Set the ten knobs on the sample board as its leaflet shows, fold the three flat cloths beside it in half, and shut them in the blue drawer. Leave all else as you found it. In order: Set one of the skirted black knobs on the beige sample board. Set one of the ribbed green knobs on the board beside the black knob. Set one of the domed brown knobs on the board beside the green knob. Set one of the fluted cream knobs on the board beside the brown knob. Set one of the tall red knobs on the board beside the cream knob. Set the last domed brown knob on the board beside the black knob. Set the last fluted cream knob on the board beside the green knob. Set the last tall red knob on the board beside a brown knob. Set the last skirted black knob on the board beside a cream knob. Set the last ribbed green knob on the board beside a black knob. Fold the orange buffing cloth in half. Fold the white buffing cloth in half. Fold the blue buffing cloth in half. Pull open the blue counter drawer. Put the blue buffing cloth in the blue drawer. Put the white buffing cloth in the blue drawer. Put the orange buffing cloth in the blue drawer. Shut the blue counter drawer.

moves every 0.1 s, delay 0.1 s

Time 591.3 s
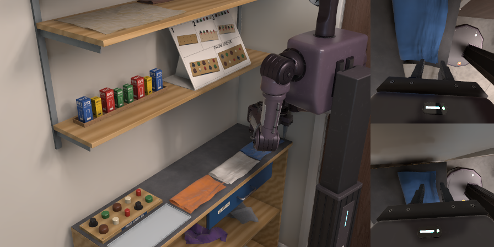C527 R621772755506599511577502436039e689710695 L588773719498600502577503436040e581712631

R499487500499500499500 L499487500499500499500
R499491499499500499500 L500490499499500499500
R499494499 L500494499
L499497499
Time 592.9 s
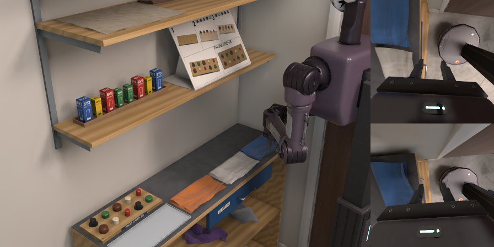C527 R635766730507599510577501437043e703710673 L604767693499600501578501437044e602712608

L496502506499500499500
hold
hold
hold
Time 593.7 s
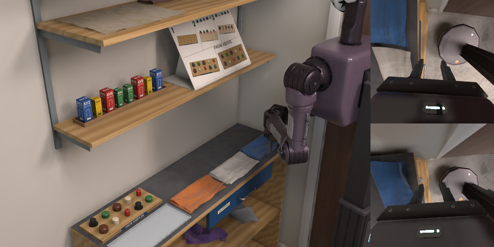C527 R635767731508599510577500437043e703710673 L603767694500600500578500437044e602712608

hold
L497501495501500501500
L495503488502500502496
L489507479504500504500
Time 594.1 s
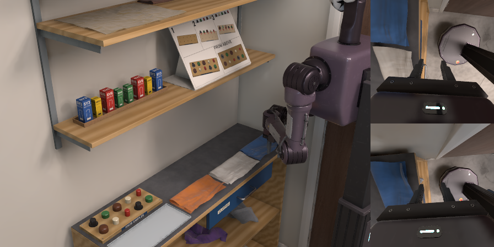C527 R634767732508599509577500437043e703710673 L601768694499600501578501437044e601712607

L483510473505501506493
L481511471506501507500
L481511471506500507497
L482511471506501507500
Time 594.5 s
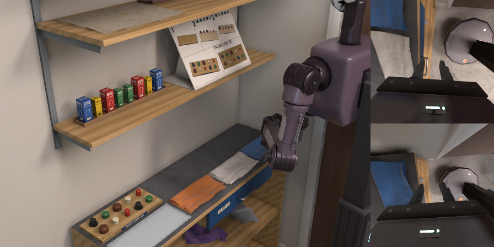C527 R634767732508599510577500437043e703710673 L595772682489599509576514437034e588711594

L483511473507501507500
L485514476507500508500
L486517479507500509500e449470502
L488519483508500509500e462476509
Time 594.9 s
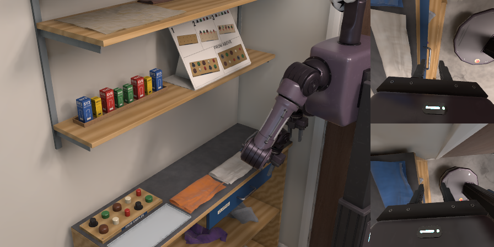C527 R634767731508599510577500437043e703710673 L587778671477596519573529439034e563700585

L490520485508500509500e474484516
L489521488508500509500e487493519
L489523490508500509500e496499521
L488525496506500507500
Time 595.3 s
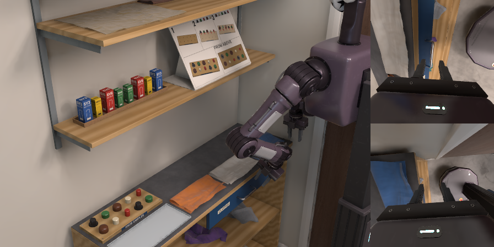C527 R634767732508599510577500437043e703710673 L581788666465589530568546443034e550692591

L487526504503500504500
L490522506501500502500
L494515504
L498507502
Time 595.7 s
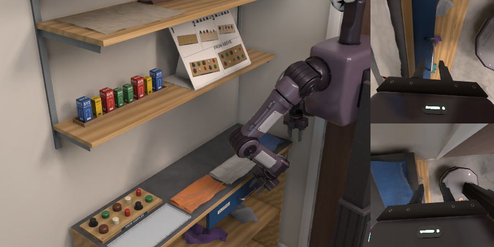C527 R634767732508599510577500437043e703710673 L576798667459585534565553445034e553695597

L500502500
hold
hold
L500501500500500500497
L499503501
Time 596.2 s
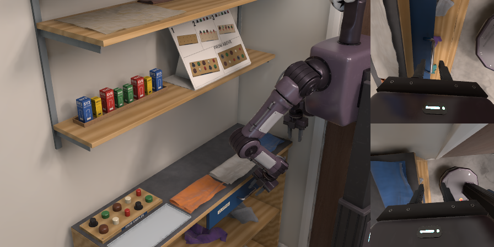C527 R634767732508599510577500437043e703710673 L576799667459585534565553445034e554696597

L497506503
L496509504
L496511504501500500495
L495511504
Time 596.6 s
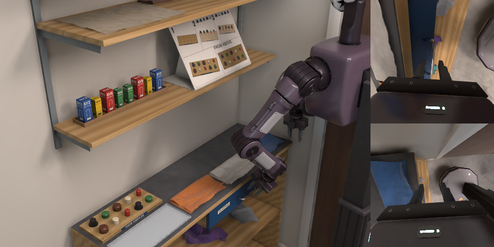C527 R634767732508599510577500437043e703710673 L574802669459585534565553445031e555697598

L495511504
L495510504
L496508503
L498504502
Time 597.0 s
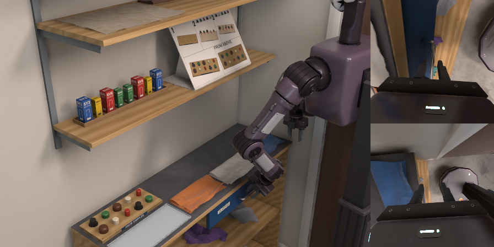C527 R634767732508599510577500437043e703710673 L571808671459585534565553446027e558699600

hold
L501500499
L501500499
hold
L500499500500500500473
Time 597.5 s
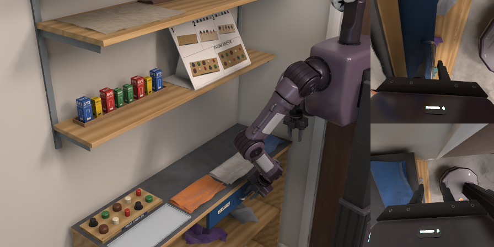C527 R634767732508599510577500437043e703710673 L571809671459585535565553446027e558699600

hold
hold
hold
hold
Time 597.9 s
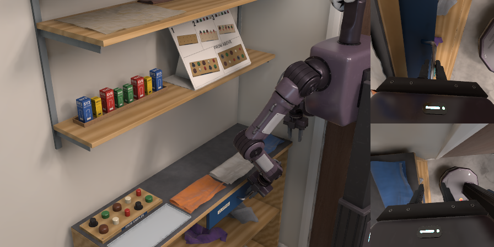C527 R634767732508599510577500437043e703710673 L571809671460585534565553446010e558699600

hold
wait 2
L502499498
L505499495
L510499491
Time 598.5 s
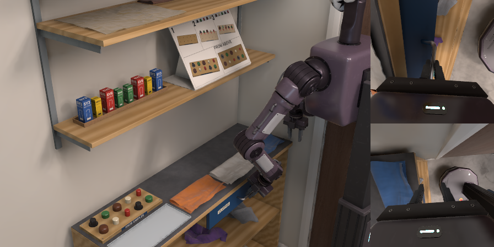C527 R634767732508599510577500437043e703710673 L571809671459585534565553446009e558699600

L515499487499501500500
L520499483
L523499480
L521499482
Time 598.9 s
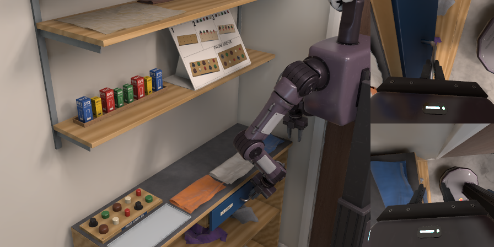C527 R634767732508599509577500437043e703710673 L575809668459584535565554447009e559700599

L516499486
L514499487
L514499487e501501502
L514499487
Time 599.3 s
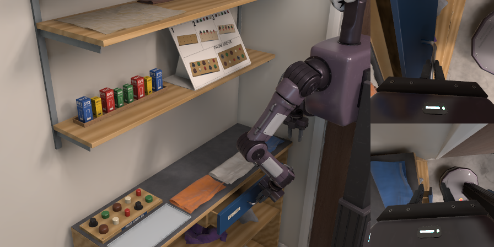C527 R634767732508599509577500437043e703710673 L583809661460585535565553446009e561701599

L515499487
L515499486
L515499486
L515499487
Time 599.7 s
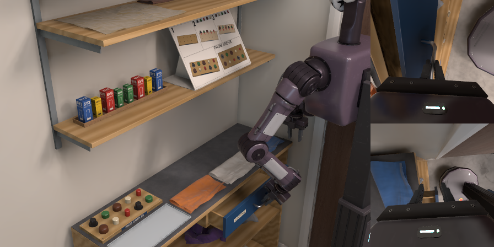C527 R634767732508599510577500437043e703710673 L589809656460585535565553446009e562702599

L514499487
L514499487
L514499487
L515499486
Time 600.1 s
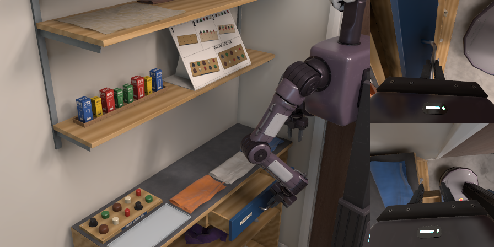C527 R634767732508599509577500437043e703710673 L594809652460585535565553446009e564703599

L514499487
L511499490
L506499494
L503499496
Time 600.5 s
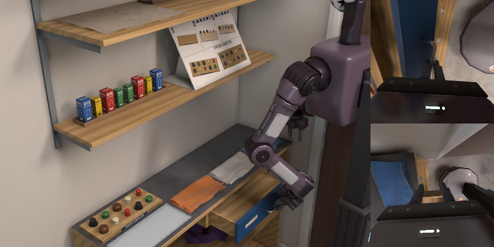C527 R634767732508599510577500437043e703710673 L599809648460585535565553446009e567704599

hold
hold
L503499497
L505499495
L508499492
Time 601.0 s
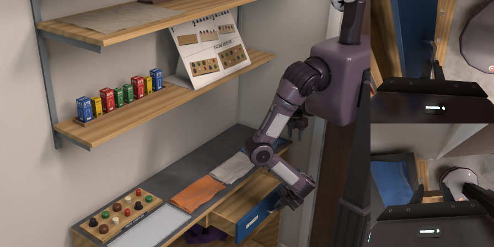C527 R634767732508599510577500437043e703710673 L600809647460585535565553446009e568705599

L511499489
L513499488e505503504
L513499488
L512499489
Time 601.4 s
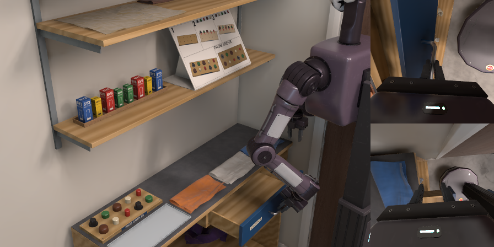C527 R634767732508599510577500437043e703710673 L605809644460585535565553446009e570706600

L513499488
L512499488
L512499489
L509499491
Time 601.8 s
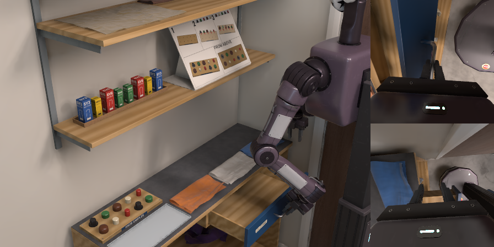C527 R634767732508599509577500437043e703710673 L610809640460585535565553446009e574707600

L506499493
L503499496
hold
hold
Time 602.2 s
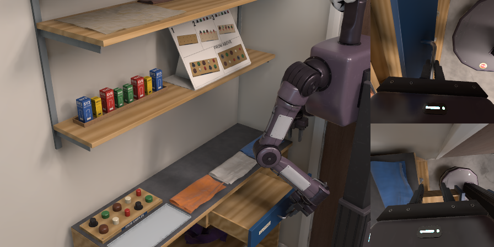C527 R634767732508599510577500437043e703710673 L612809638460585535566553446009e575708600

L502499497
L503499496
L505499494
L507499493
L506499493e506502494
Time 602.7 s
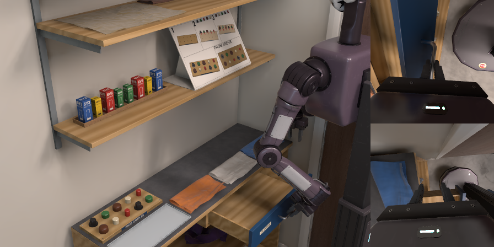C527 R634767732508599509577500437043e703710673 L613809637460585535566553446009e576708600

L504499495e505501492
L502499497
hold
hold
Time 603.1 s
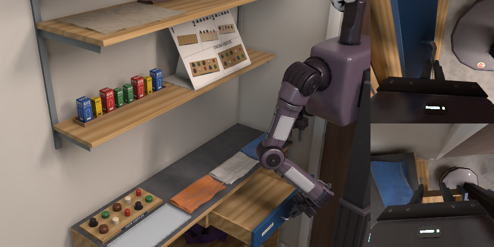C527 R634767732508599510577500437043e703710673 L614809636460585535566553446009e578709598

hold
L502499497
L503499496
L505499494
L507499493e506502495
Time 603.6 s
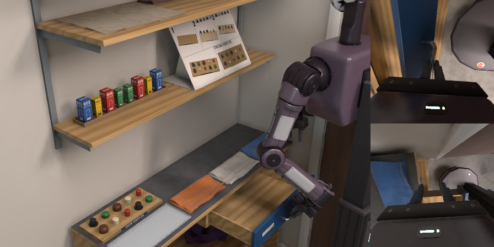C527 R634767732508599509577500437043e703710673 L615809635460585535566553446009e579709597

L506499494e507501493
L504499495e505501494
hold
hold
